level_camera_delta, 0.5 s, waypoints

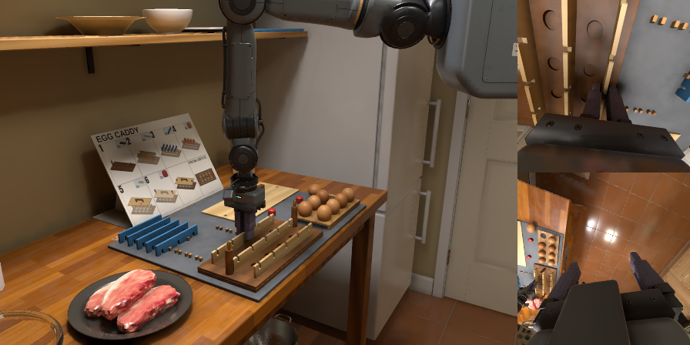R 601 116 1367, 0 100 0, 100 0 -6, 94. L -39 507 1080, 0 100 0, -84 0 54, 16. Base. Camera 559, 0 30 95, 100 1 0

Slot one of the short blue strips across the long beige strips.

R500500500 L457437498500500500508 B500500500
